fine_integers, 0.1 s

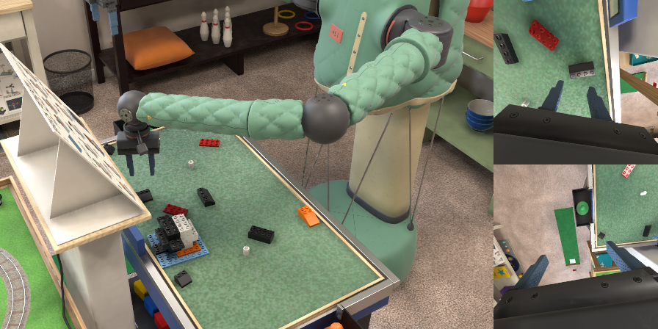R 774 -411 369, 0 0 -100, 0 100 0, 110. L 892 -24 106, 0 0 -100, 84 -54 0, 45. Base. Camera 1488 1254 1198, -48 -63 -61, -80 60 1
77357,-41109,36909,-2,-31398,7,11000,89207,-2373,10617,-27599,-14984,-32,4537,0,0,0

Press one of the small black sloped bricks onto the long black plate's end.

77444,-41113,36960,3,-31404,1,11000,89072,-6042,10271,-26249,-17214,-21,4537,-6,1,2
